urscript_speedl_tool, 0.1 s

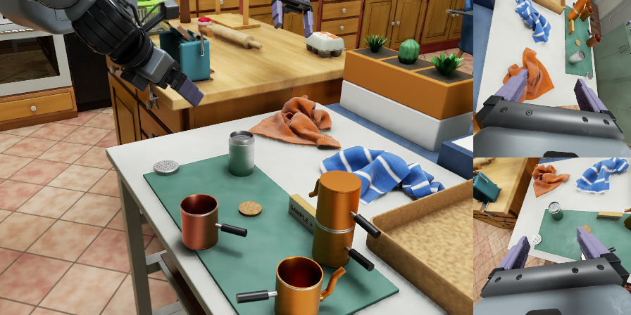R -112 278 788, 38 68 63, 76 15 -63, 94. L 163 276 1293, 2 69 -73, -89 -33 -33, 94. Base. Camera 1368, 0 47 88, 100 0 0

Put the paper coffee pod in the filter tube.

speedl(in_tool([0.002, -0.004, 0.003, 0.00, -0.04, 1.55]), a=5) # right
rq_move(0) # right
speedl(in_tool([-0.037, 0.045, 0.128, -0.37, 0.29, 0.48]), a=5) # left
rq_move(0) # left
set_base([0.000, 0.000, 0.00])
